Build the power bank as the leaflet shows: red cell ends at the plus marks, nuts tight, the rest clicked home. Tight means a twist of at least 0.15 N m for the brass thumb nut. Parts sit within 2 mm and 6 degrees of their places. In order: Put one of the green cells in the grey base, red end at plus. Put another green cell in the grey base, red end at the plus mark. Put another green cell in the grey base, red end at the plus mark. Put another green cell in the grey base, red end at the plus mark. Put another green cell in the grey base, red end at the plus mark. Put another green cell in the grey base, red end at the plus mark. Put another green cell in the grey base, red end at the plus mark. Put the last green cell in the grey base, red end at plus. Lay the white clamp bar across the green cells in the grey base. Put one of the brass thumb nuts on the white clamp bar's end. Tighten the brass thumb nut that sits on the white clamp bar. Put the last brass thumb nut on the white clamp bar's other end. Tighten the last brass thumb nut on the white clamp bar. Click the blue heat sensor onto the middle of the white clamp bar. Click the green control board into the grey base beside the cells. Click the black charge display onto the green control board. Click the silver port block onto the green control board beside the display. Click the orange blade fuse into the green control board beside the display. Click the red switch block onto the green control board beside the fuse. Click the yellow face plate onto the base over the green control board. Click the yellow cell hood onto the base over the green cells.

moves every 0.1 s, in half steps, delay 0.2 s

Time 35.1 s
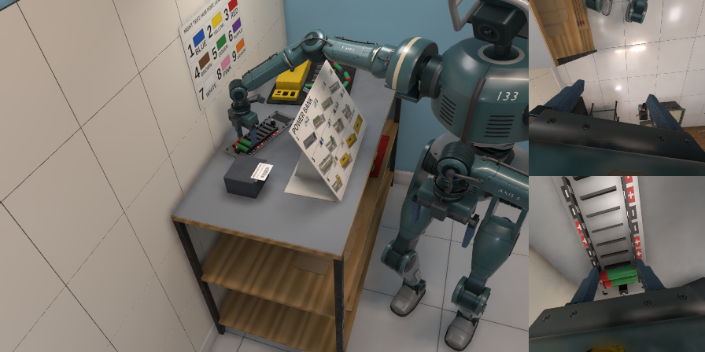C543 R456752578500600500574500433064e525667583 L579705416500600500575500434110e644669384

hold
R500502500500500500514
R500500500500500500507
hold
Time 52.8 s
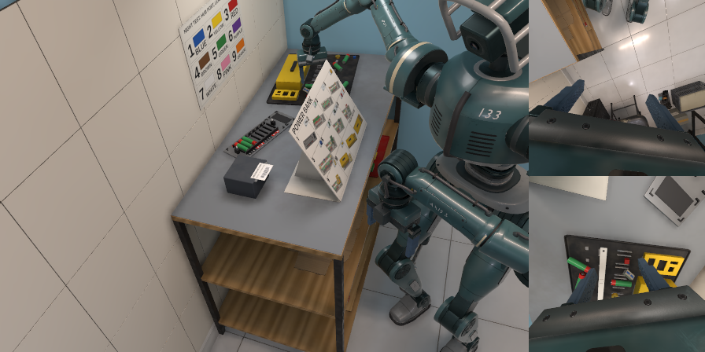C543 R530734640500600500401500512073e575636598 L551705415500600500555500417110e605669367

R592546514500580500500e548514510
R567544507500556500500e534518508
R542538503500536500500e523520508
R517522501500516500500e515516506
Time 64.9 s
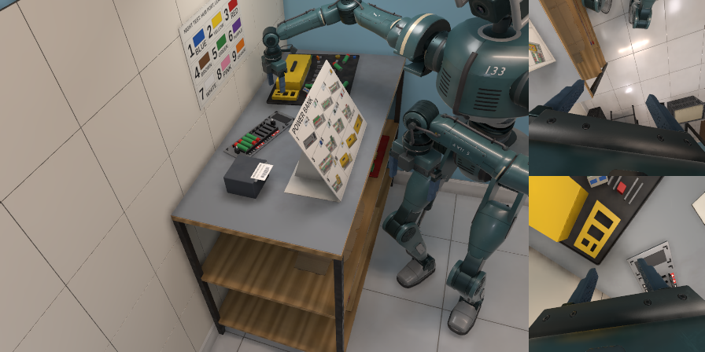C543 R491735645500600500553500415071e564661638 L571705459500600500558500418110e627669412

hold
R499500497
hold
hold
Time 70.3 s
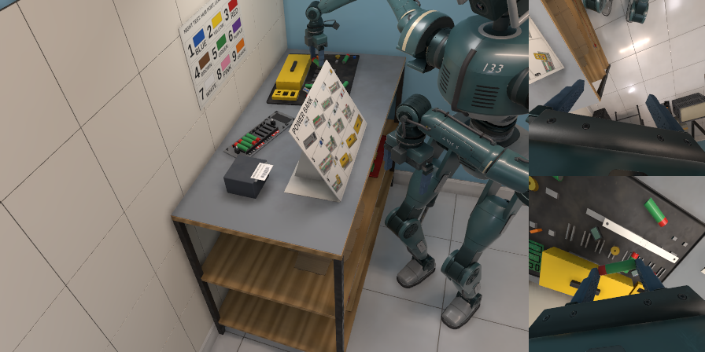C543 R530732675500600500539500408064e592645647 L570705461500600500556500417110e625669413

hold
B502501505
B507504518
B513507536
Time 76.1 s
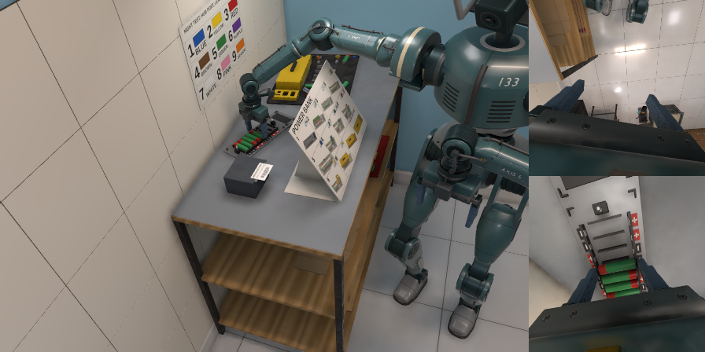C543 R465750588500600500574500433071e533662600 L586705430500600500575500434110e651669398

R515452545498532499500
R513470544500532500500
R509488528501518498500
R504496511
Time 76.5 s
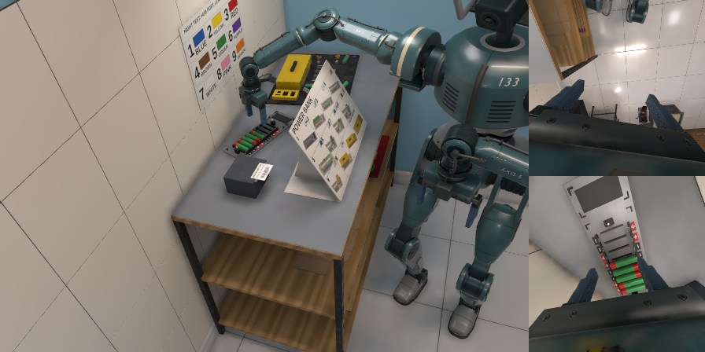C543 R467738596500600500561500421071e538657604 L586705430500600500575500434110e651669398

R502500501500500500500
R500500500
hold
B499500498
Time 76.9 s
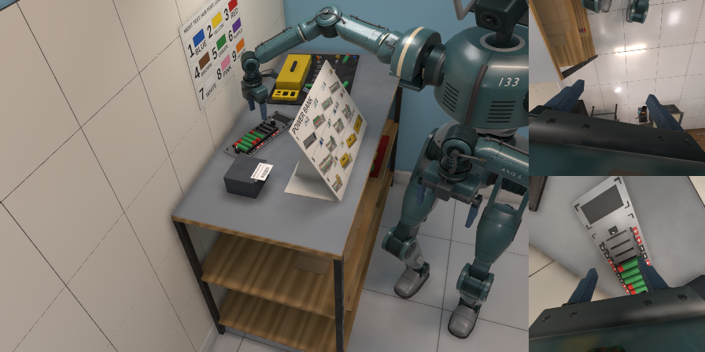C543 R468737598500600500557500418071e539656604 L586705430500600500575500434110e651669398

B492496489
B480492472
B469488459
B467487456
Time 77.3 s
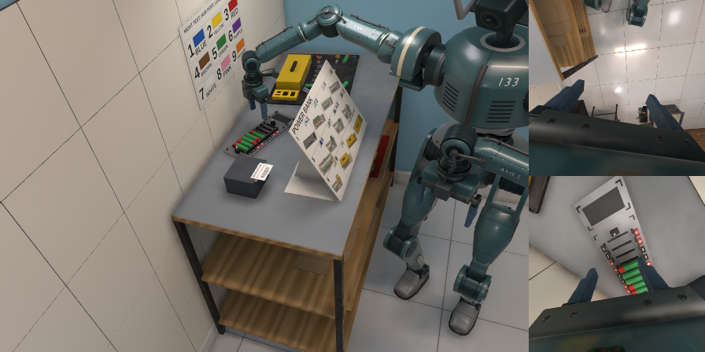C543 R470737603500600500555500417071e543656612 L584706432500600500574500433110e648669401

B475489466
B488495482
B491495486
B483491474
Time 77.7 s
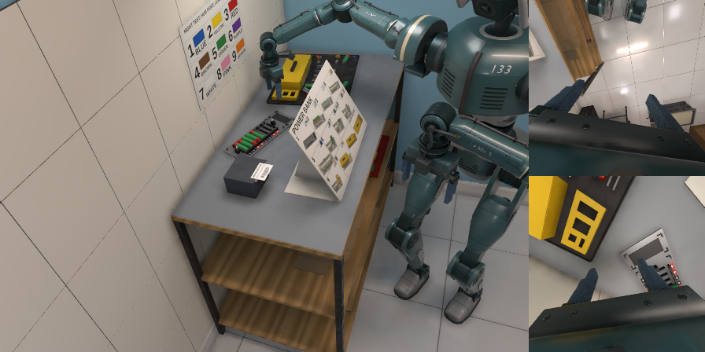C543 R486737636500600499546500411071e557656632 L580705453500600500566500425110e640669412

B472485459
B469483456
B476486465
B489493483
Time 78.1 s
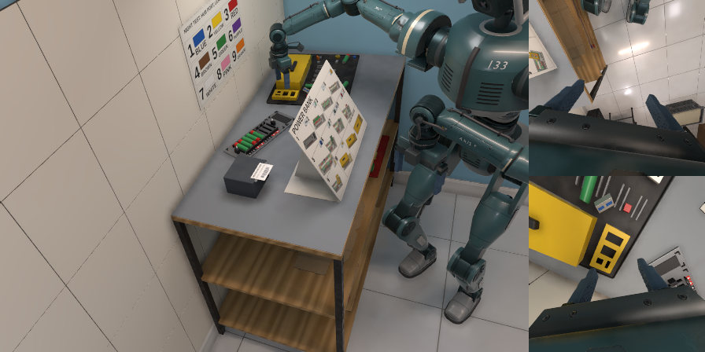C543 R499737657500600500538500407071e572656651 L577705467500600500559500419110e632669423

hold
hold
hold
hold
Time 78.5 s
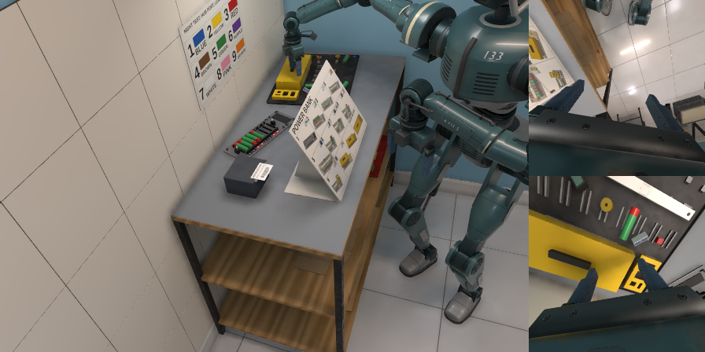C543 R506737669500600500533500406071e576656656 L575705475500600500555500417110e630669427

hold
hold
R521500516500508500505
R548500534500518500500
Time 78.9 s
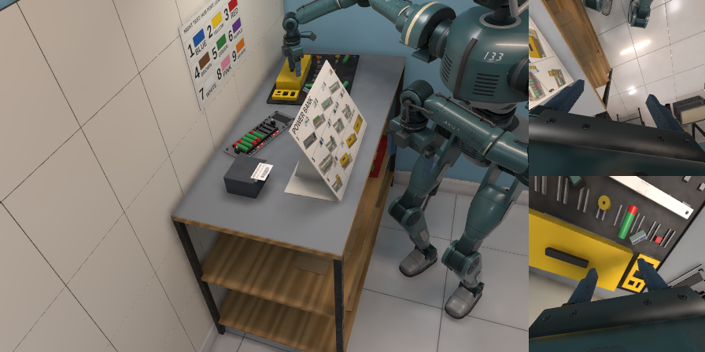C543 R506737669500600500534500406071e576656656 L575705475500600500555500417110e630669427

R576500555500530500500
R593502567500536500497
R605502579500540500500
R611502581500542500500
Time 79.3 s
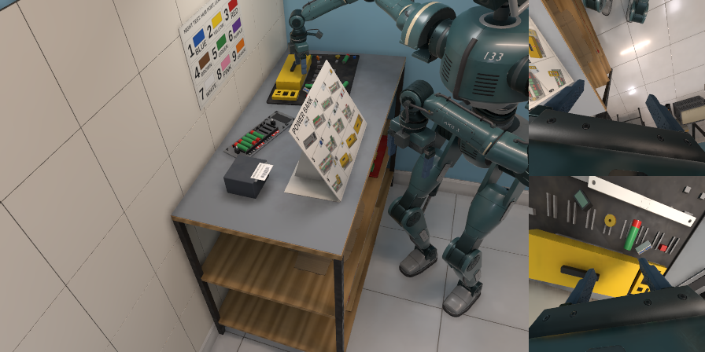C543 R518737677500600500518500402076e585649659 L575705475500600500555500417110e630669427

R610502583500542500500
R607504584500540500500
R605504585500538500500
R602506586500536500500
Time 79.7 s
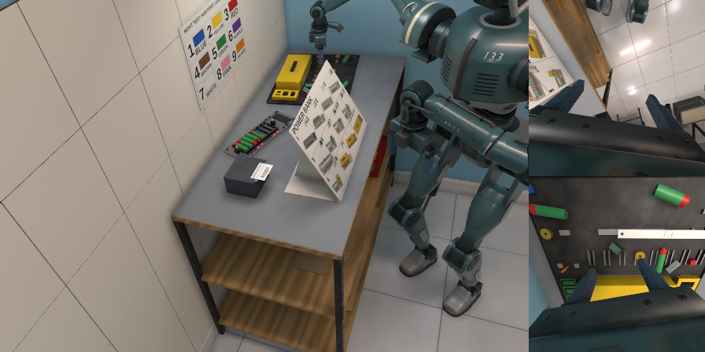C543 R541738695500600500487500401073e598645661 L575705475500600500555500417110e630669427

R590512579501530498500
R577520569501524498500
R546534544501514498500
R521542522500506500500
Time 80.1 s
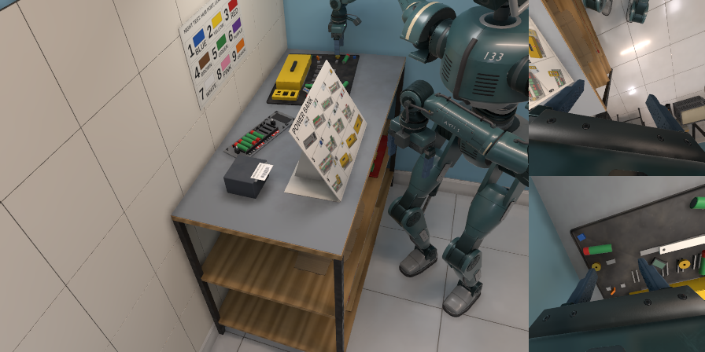C543 R562740712500600500463500407073e605650663 L575705475500600500555500417110e630669427

R502530505
hold
hold
hold
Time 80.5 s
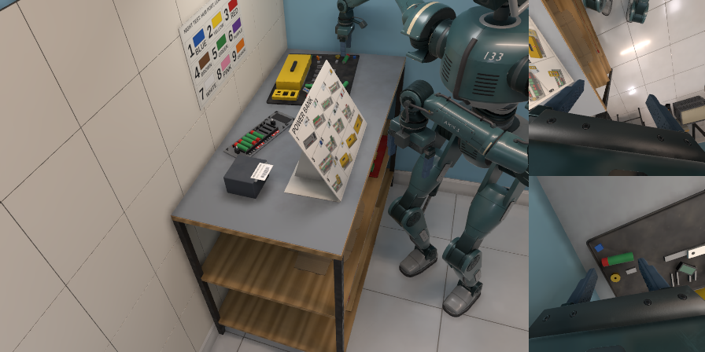C543 R566747717500600500459499409073e605655664 L575705475500600500555500417110e630669427

R500500500
hold
hold
R501500498
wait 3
R498510499500502500500
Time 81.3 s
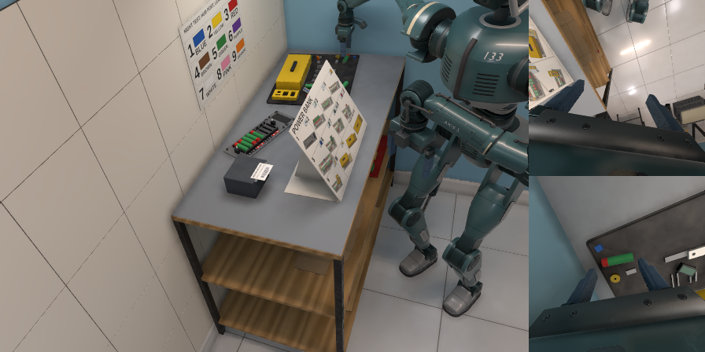C543 R566747716500600500459500409073e605655664 L575705475500600500555500417110e630669427

R499520497
R499528497
R500528500
R500522500
R500514500
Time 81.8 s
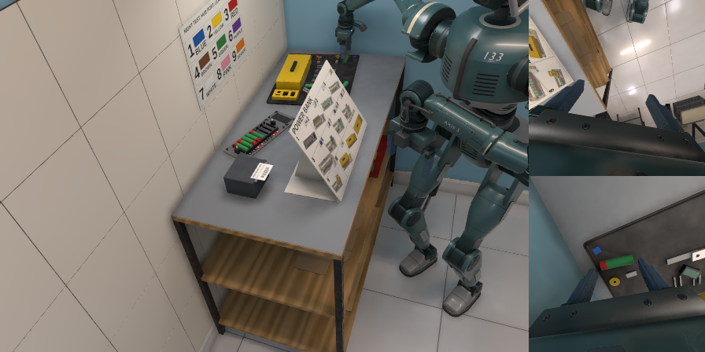C543 R566751716500600500458500409073e604658664 L575705475500600500555500417110e630669427

R500510500
R500508500
Re505510502
hold
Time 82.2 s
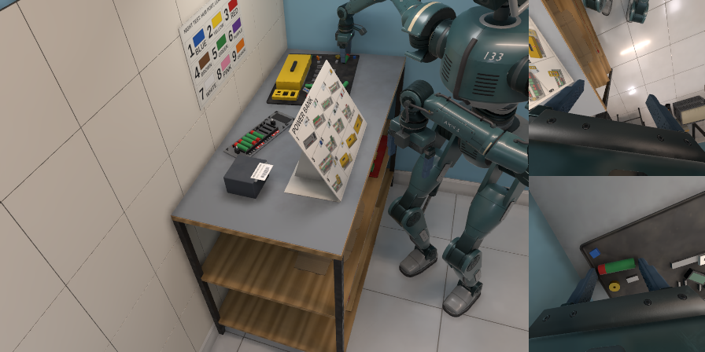C543 R566754716500600500458500409073e604660664 L575705475500600500555500417110e630669427

R502500501
hold
R500500500501500498485
hold
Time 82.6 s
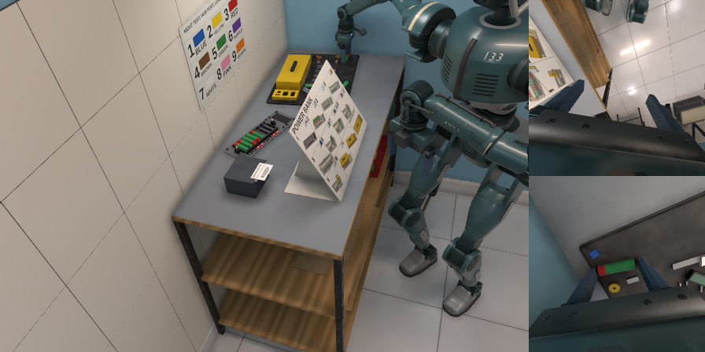C543 R566755716500600500458500409073e605661664 L575705475500600500555500417110e630669427

R500500500500500500500
hold
R500496500
R500476500
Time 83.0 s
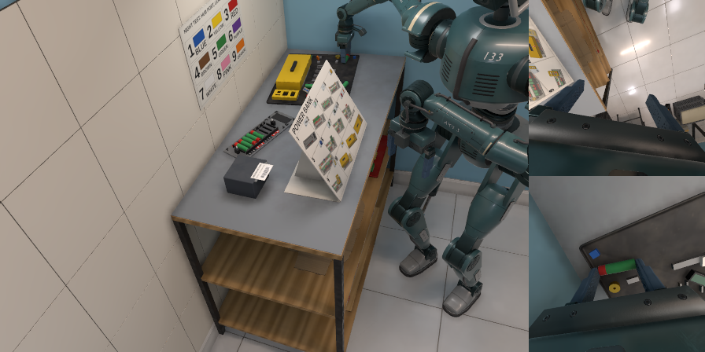C543 R566755716500600500458500409064e604661664 L575705475500600500555500417110e630669427

R496450498
R482428486500494500500
R463420471500488500500
R437436448500480500500
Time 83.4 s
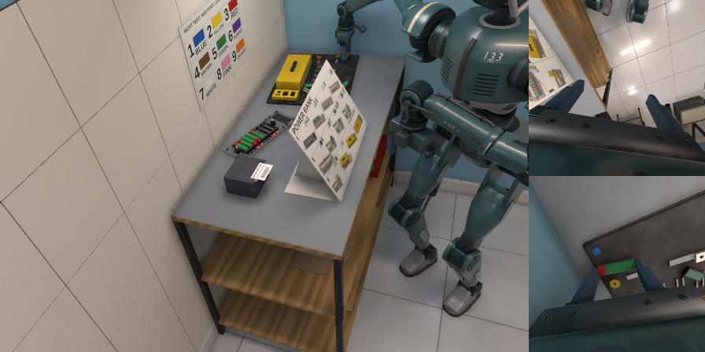C543 R565747716500600500459500409064e606654664 L575705475500600500555500417110e630669427

R416460433498474499500
R411478428498472499500e465478491
R423484438500476500500e464484493
R438488451499480502500
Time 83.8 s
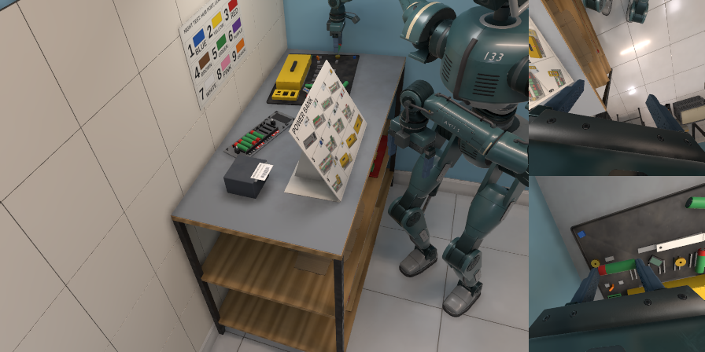C543 R551735704501600500474501403064e602646662 L575705475500600500555500417110e630669427

R454492465499486502500
R474496480499492502500
hold
R500500500
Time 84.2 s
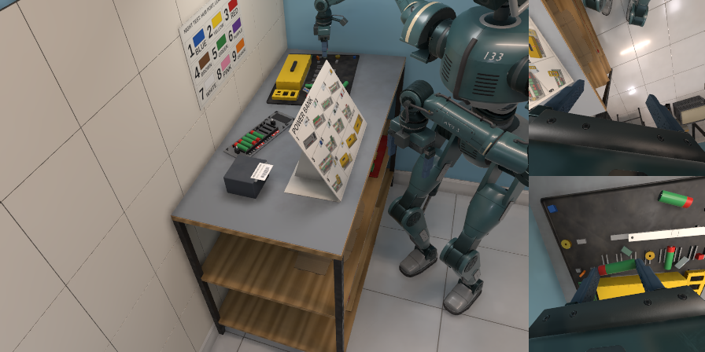C543 R539733695500600500487500401064e598645661 L575705475500600500555500417110e630669427

hold
R500500500 B501501501
B508505511
B519512528
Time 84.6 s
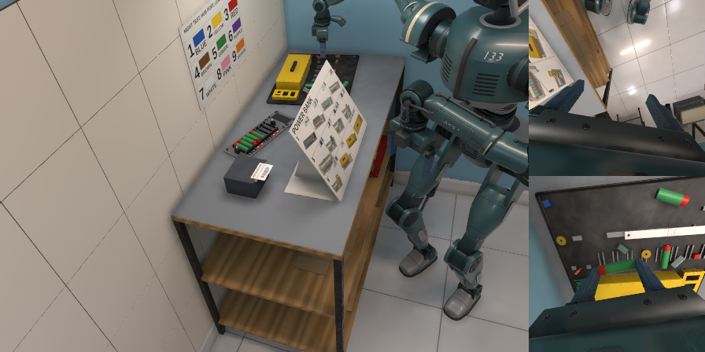C543 R539733694500600500487500401064e598645661 L575705475500600500555500417110e630669427

R498498495501500498500 B529518542
B531519545
B524514534
B512507518
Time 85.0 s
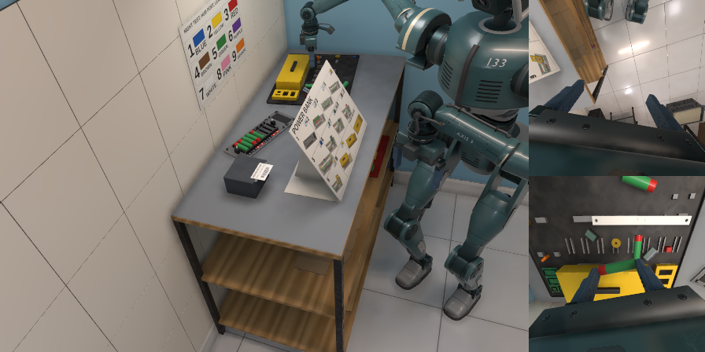C543 R519733670500600501498501400064e581645643 L578706456500600500564500423110e637669414

B510505514
R501502506 B518508525
B529513540
B532515544
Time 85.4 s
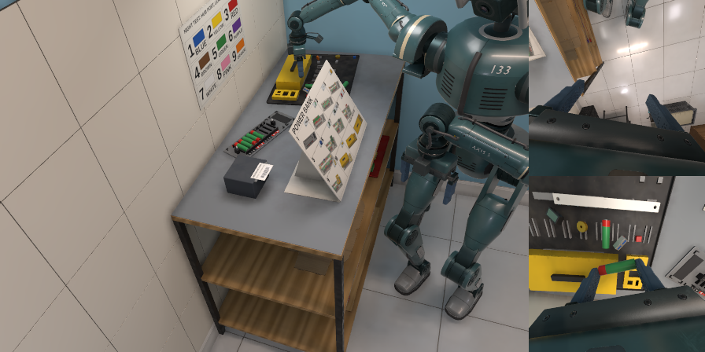C543 R508734657500600500504500400064e571645632 L581705447500600499569500427110e642669407

B526512535
B512506517
hold
hold
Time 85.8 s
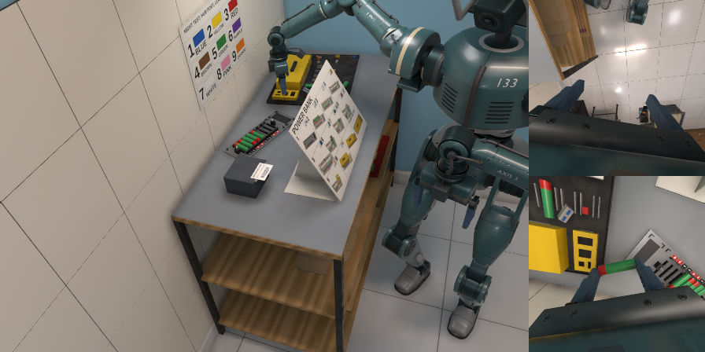C543 R492733630500600501514501401064e557645613 L585706428500600500576500434110e650669397

hold
hold
hold
hold
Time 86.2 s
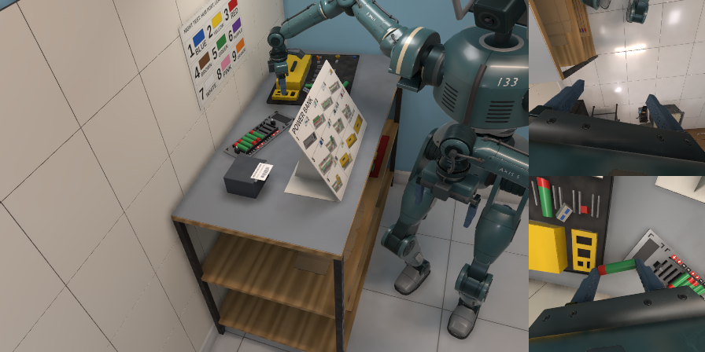C543 R492733631500600500513500401064e558645614 L585705430500600500575500434110e650669397

R489496473500488500500
R475492441500474500500
R459494410500458500500
R447498390498446499500
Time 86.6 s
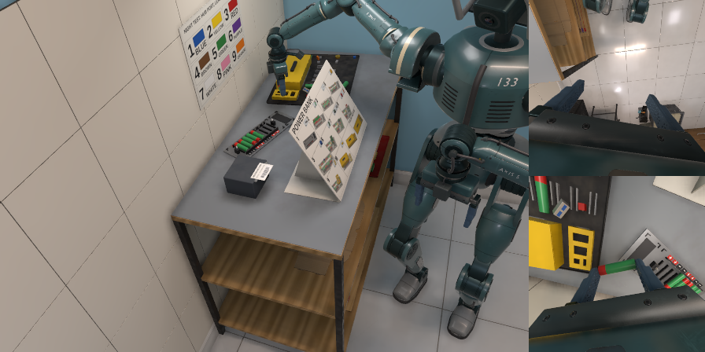C543 R490732626500600500522500403064e557644614 L585705430500600500575500434110e650669397

R435508380498442499500
R431522385500442500500
R431542403500450500500
R440556428500460500500
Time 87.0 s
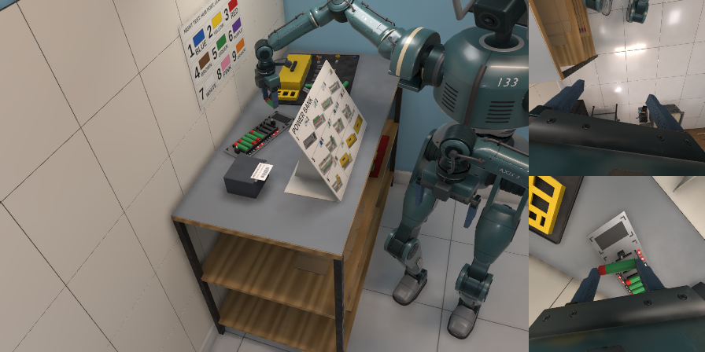C543 R477734602500600500560500420064e546650609 L585705429500600500575500434110e650669397

R463562460499478502500
R486556486500492503500
R498534499
R502512501500500500500
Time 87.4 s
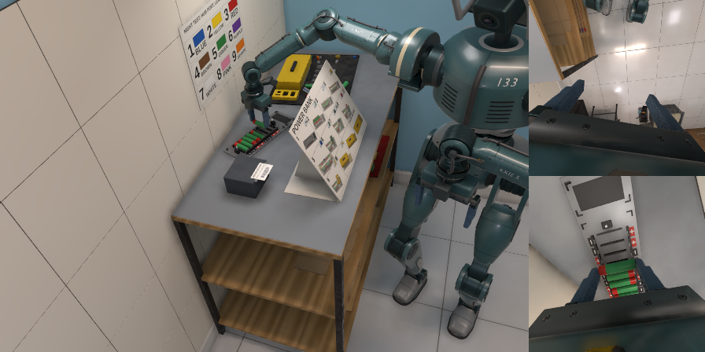C543 R468746592500600500574500433064e536659602 L585705430500600500575500434110e650669397

hold
hold
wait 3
R499498502
hold
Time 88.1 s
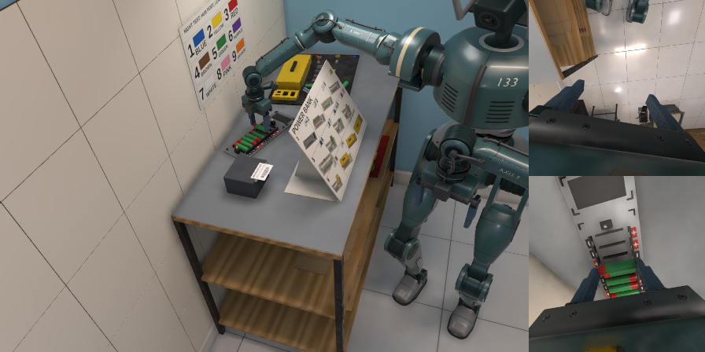C543 R469748592500600500574500433064e535660602 L585705430500600500575500434110e650669397

hold
hold
R502506501
R504512501500498500500
R503510503
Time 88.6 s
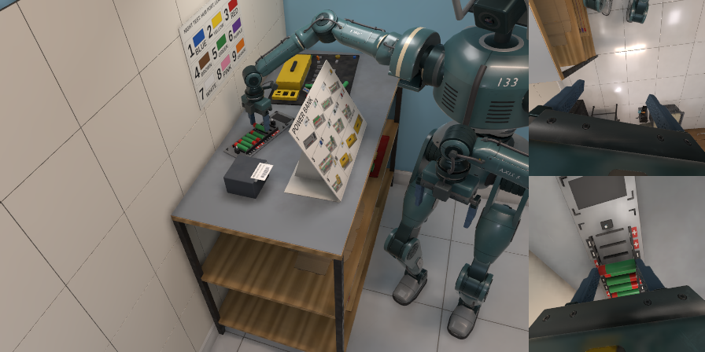C543 R469748592500600500574500433064e535660602 L585705430500600500575500434110e650669397

R500506500
R500504500
R500506500
R500506500
